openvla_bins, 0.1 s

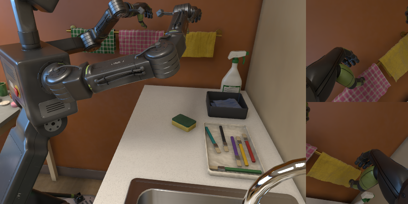R 169 -358 1073, 22 37 90, 26 -91 32, 47, tips 15 16 124, 21 78 125, 4 78 125, -13 78 122, -28 80 109. L -27 -408 1150, 35 39 85, -39 89 -25, 46, tips 15 -16 124, 21 -77 125, 4 -77 125, -12 -78 122, -28 -80 109. Base. Camera 1483, 0 -89 -46

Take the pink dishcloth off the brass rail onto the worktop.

128 128 128 128 128 128 126 128 128 128 128 128 128 128 128 128 128 128 128 128 128 128 128 128 128 128 128 128 122 128 128 128 128 128 128 128 128 128 128 128 128 128 128 128 116 121 139
